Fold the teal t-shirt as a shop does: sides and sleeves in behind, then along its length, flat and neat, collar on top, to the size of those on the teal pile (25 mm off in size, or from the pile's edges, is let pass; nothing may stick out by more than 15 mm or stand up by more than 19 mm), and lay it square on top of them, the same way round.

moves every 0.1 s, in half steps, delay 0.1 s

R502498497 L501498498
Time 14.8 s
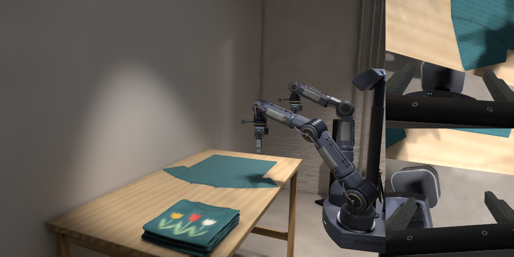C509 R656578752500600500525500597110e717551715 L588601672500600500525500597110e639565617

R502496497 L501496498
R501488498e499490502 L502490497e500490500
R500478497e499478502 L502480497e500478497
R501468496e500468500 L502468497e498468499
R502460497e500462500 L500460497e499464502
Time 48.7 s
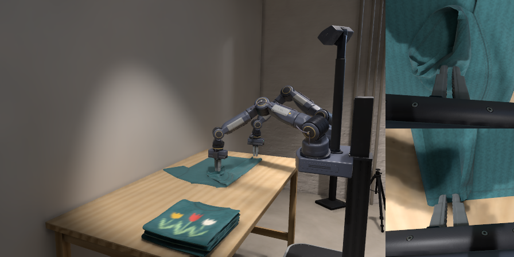C509 R612648829500600500411500546008e668534833 L538648733500600500589499454007e605548736

R496516502502500501503 L499522502500500500503
R493508502502500501503 L498512503500500500497
R492502504500500500494 L496506502
R489500504500500500494 L493502505
R488500506500500500494 L492500507
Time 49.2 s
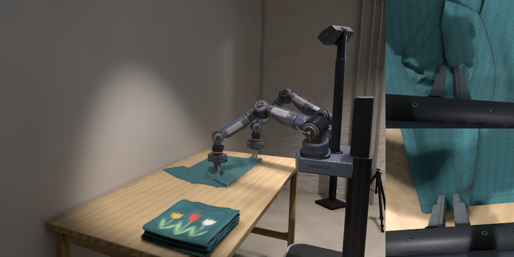C509 R610652830500600500411500546011e666538834 L536653734500600499589499454006e603553736

R485500506 L491498508502500501505
R485500506500500500506 L490498510
R485500506 L490500510500500500500
R485500506 L488500508
R485500506 L488498508
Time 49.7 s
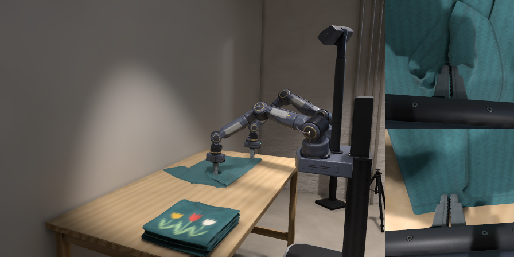C509 R606653832500600500411500546003e664541834 L534653737500600500589500454005e602556736

R487498507 L490498510500500500497
R489498507 L490500510
R489500504 L490500510
R492502501 L490498510502500501505
R493502502 L490498510
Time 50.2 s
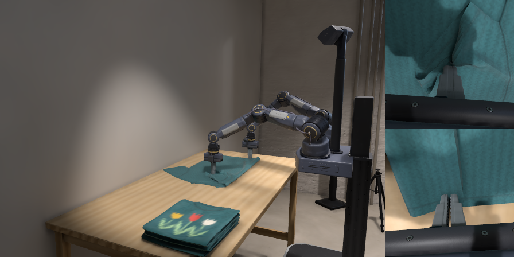C509 R603653834500600500411500546003e662543834 L530653740501600499589499454000e600559735

R496502502 L490498510
R500504500 L491500508
R501502498 L495500503
L500498500500500500497
L500498500
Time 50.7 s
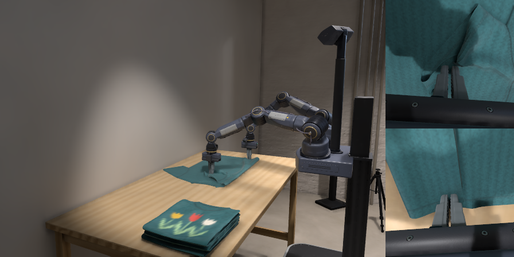C509 R602654835500600500411500546003e662544834 L528654742500600500589500454005e599562734

hold
L501500498500500500507
hold
hold
L501498498
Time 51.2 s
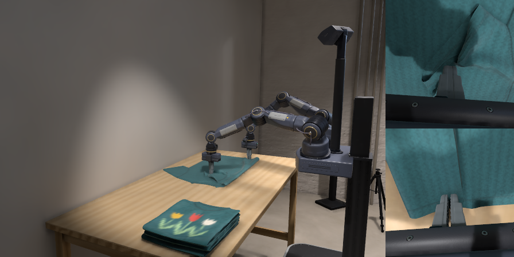C509 R602654835500600500411500546003e662544834 L528654742500600500589499454000e599562733

hold
L500498497
hold
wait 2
L505498497
R504498498 L508498493
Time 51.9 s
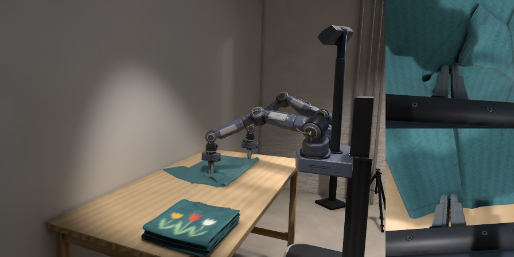C509 R602654835500600500411500546003e662544834 L528653742500600500589499454004e598562733

R509498495 L509498492
R512498494 L509496492
R513498493 L508490493
R513498493 L505480494500500500508
R515498491 L496452492502500501500
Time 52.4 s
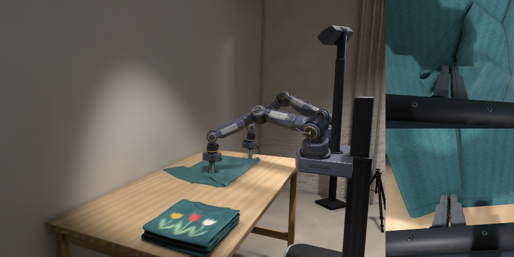C509 R603654834500600500411500546003e663543834 L529653741500600500589500454004e600559734

R515498491 L488426486502500504516
R515498491 L485414483e500450484
R515500491 L487416482502500501516
R513500493 L484414482502500504500
R513500493 L487416482502500504508
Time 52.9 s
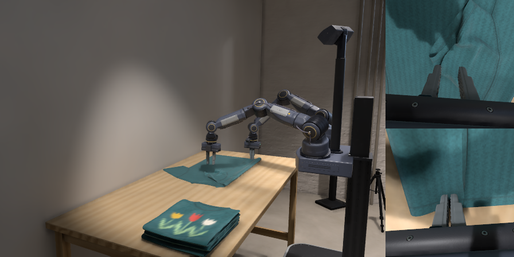C509 R607654832500600500411500546003e664540834 L526633737498600501589502454028e601545731

R512498494 L485414483
R511498493 L485422483500500503500
R507498495 L492450488
hold
hold
